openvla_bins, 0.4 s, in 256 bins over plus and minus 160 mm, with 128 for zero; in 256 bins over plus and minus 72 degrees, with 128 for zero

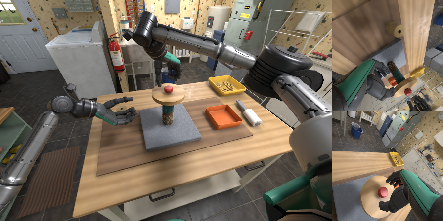R -3 -127 532, 0 75 67, 61 -52 59, 59, tips 15 10 124, 21 84 125, 4 84 125, -12 84 122, -27 86 109. L -144 -23 518, 86 -35 36, 5 -66 -75, 42, tips 15 -18 124, 21 -75 125, 4 -76 126, -12 -76 122, -27 -78 109. Base. Head -19 40. Camera 553, 1 -74 -67

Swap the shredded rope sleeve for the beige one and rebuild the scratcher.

134 149 148 128 128 128 86 128 138 128 128 117 128 128 117 128 128 117 128 128 117 128 128 128 128 128 128 128 111 128 128 128 128 128 128 128 128 128 128 128 128 128 128 128 128 128 128 128 128
